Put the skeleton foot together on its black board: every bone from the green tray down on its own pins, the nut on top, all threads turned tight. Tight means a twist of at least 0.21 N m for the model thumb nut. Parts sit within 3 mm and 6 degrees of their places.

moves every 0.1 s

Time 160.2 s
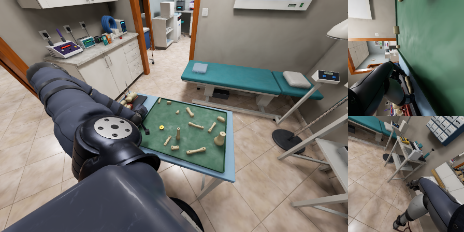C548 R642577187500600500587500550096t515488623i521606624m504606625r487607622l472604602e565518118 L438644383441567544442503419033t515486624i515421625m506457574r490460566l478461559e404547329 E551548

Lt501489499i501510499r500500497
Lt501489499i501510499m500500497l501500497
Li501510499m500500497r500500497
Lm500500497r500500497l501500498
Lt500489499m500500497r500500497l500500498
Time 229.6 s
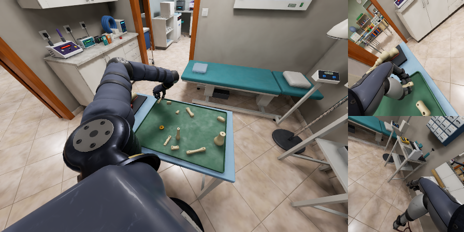C548 R642577187500600500587500550096t515488623i521606624m504606625r487607622l472604602e565518118 L473636417500600501595501468009t515467625i524443626m506442625r490460560l480461556e446554355 E551548

L481490476500523500500
L480490473499526500500
R499500499 L481490472499527499500
L481490472500527499500
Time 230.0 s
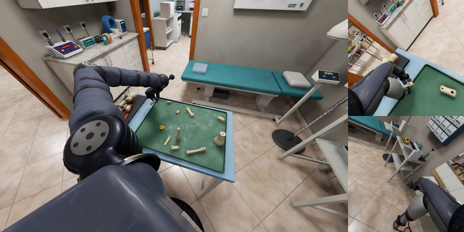C548 R642577187500600500587500550096t515488623i521606624m504606625r487607622l472604602e565518118 L464631404501600500573500432009t515467625i524443626m506442625r490460560l480461556e423554345 E551548

L480490472500527500500
L480489472499527500500
R500500501 L479490473499527500500e456515451
L478491474500527500500
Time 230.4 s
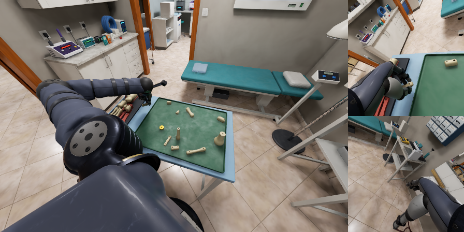C548 R642577187500600500587500550096t515488623i521606624m504606625r487607622l472604602e565518118 L457627394500600500545500411009t515467625i524443626m506442625r490460560l480461556e402559326 E551548

L479493474500527499500
L479494475499527500500
L479494477499527500500
R501500500 L478495478499527500500e481494452
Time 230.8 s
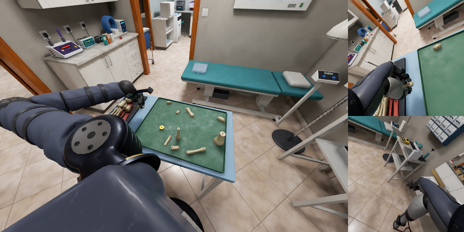C548 R642577187500600500587500550096t515488623i521606624m504606625r487607622l472604602e565518118 L446624382500600499501499400009t515467625i524443626m506442625r490460560l480461556e390561304 E551548

L478496479500527500500
L478498480500527500500
Re500500500 L477499481499527500500e493477470
L477499483499527500500e496473477
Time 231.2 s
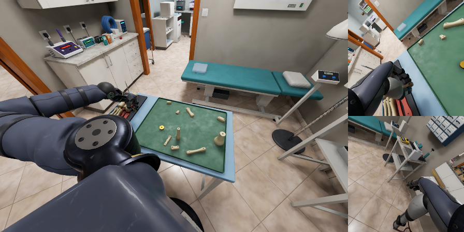C548 R642578187500600500587500550096t515488623i521606624m504606625r487607622l472604602e565518119 L437623373500600498462498408009t515467625i524443626m506442625r490460560l480461556e386554288 E551548

R500500500 L477500485500526500500
L476502486500526500500
L476504486500527500500
L476504487500527500500
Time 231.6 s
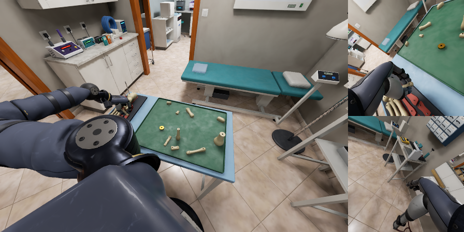C548 R642578187500600500587500550096t515488623i521606624m504606625r487607622l472604602e565518118 L427624367499600499430499429009t515467625i524443626m506442625r490460560l480461556e385552281 E551548

L477505488499528500500
L477506489499528500500
L477507489500528500500
L476507489500528500500
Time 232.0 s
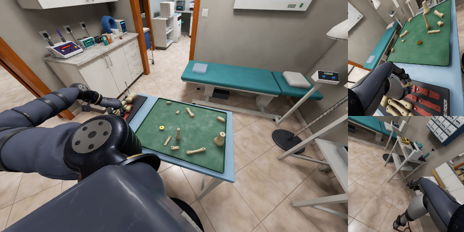C548 R642578187500600500587500550096t515488623i521606624m504606625r487607622l472604602e565518118 L417627362499600500407499462009t515467625i524443626m506442625r490460560l480461556e385561279 E551548

L475507489499528500500
L475507490499527501500
L475507490500527501500
L477507491500526501500
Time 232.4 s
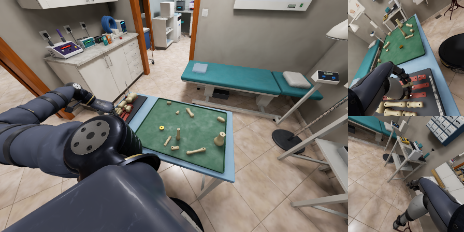C548 R642578187500600500587500550096t515488623i521606624m504606625r487607622l472604602e565518118 L406630357499600500400499502009t515467625i524443626m506442625r490460560l480461556e386564285 E551548

L478508491500524501500
L484513493499518501500
L491518496499510500500
L496514499500504500500
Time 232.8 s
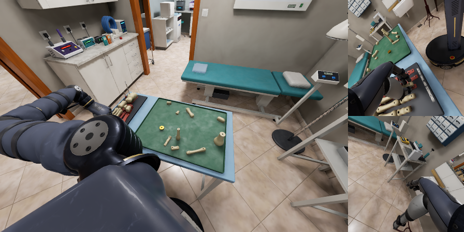C548 R642578187500600500587500550096t515488623i521606624m504606625r487607622l472604602e565518118 L400636355499600500403499524009t515467625i524443626m506442625r490460560l480461556e387565290 E551548

L499506500
L500501500500500501500
hold
hold
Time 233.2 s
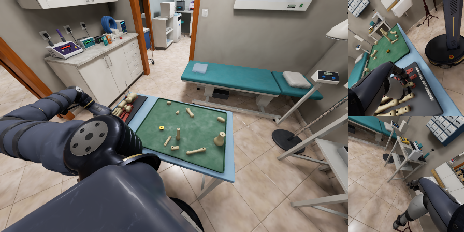C548 R642578187500600500587500550096t515488623i521606624m504606625r487607622l472604602e565518119 L400636355498600500403498524009t515467625i524443626m506442625r490460560l480461556e387566291 E551548

L501502500
L501504500499500500500
L501505500
L501504500
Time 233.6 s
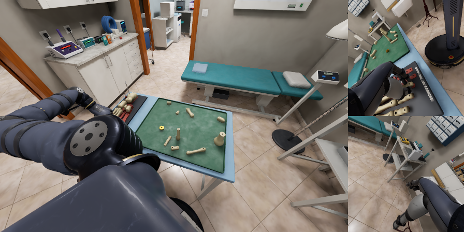C548 R642578187500600500587500550096t515488623i521606624m504606625r487607622l472604602e565518118 L400638355498600499403498524009t515467625i524443626m506442625r490460560l480461556e387566292 E551548

L500504500
L500504500
hold
hold
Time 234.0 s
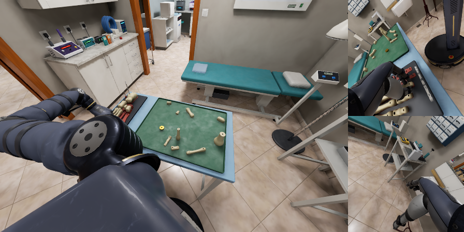C548 R642578187500600500587500550096t515488623i521606624m504606625r487607622l472604602e565518118 L400639355498600499403498524009t515467625i524443626m506442625r490460560l480461556e387567292 E551548

hold
Lt501496499i500502499m500502499
Lt500499500i500501500m500501500l500500501
Lt500501500i500499500m500499500l500500501
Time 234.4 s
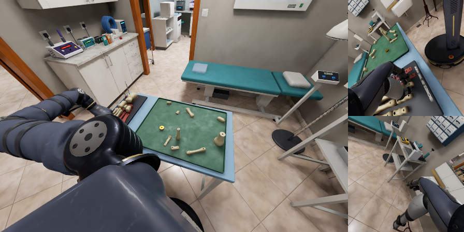C548 R642578187500600500587500550096t515488623i521606624m504606625r487607622l472604602e565518118 L400639355498600499403498524010t515468625i524443626m507442625r490460560l479461556e387567292 E551548

Lt500503500i500497500m500497500l501500500
Lt500504500i500496500m500495500l501500500
Li500496500
Lt500501500i500495500r500500502l500500501
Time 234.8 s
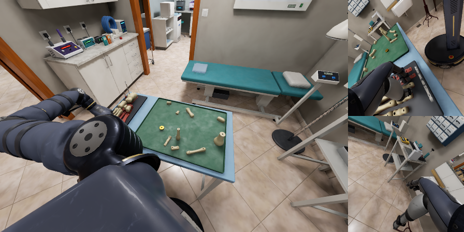C548 R642578187500600500587500550096t515488623i521606624m504606625r487607622l472604602e565518118 L400639355498600499403498524018t515470625i524439626m507437625r490460560l480461556e387567292 E551548

hold
L499498500t500499500
L500493500
L501488500r500500501
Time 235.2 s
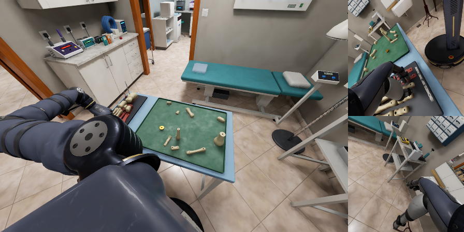C548 R642578187500600500587500550096t515488623i521606624m504606625r487607622l472604602e565518118 L400638355498600499403498524019t515470625i524436626m507437626r490460562l479461557e387566291 E551548

L501485500i500501500r500500502l500500501
L505487498500501500500l500500502
L512491496r500500502
L520495494500502500500r500500502
